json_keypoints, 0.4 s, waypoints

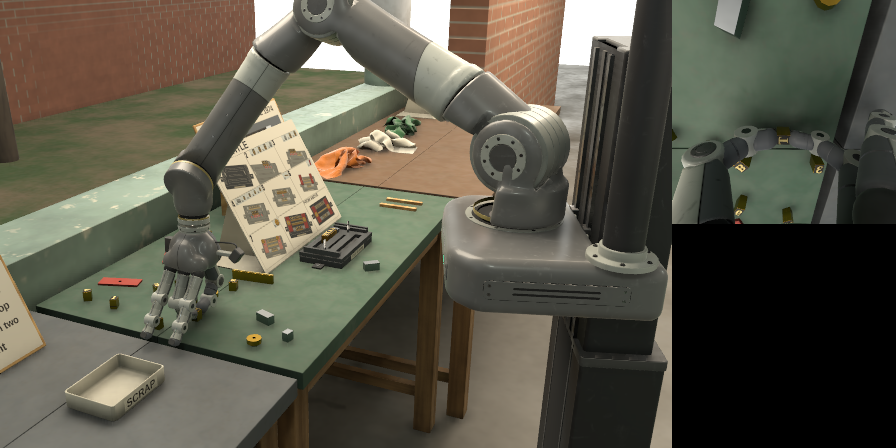R 629 -144 815, 2 7 -100, 29 96 7, 12, tips 0 -19 157, 30 114 166, 0 16 159, -30 115 165. Base. Camera 214 1041 1462, 11 -93 -35, -99 -12 0
{"arm": {"points": [626.3, -152.6, 934.6, 624.2, -159.3, 813.8, 633.3, -128.8, 816.1], "thumb": [0.0, -19.5, 157.1], "index": [30.3, 113.8, 166.2], "middle": [0.0, 15.7, 159.1], "ring": [-30.3, 115.4, 165.0]}, "base": [0.0, 0.0, 0.000]}

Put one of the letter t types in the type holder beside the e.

{"arm": {"points": [608.5, -162.6, 988.2, 608.6, -162.5, 867.8, 618.5, -145.3, 869.5], "thumb": [0.0, -14.0, 155.1], "index": [30.3, 109.8, 169.1], "middle": [0.0, 6.9, 155.1], "ring": [-30.3, 108.8, 169.4]}}
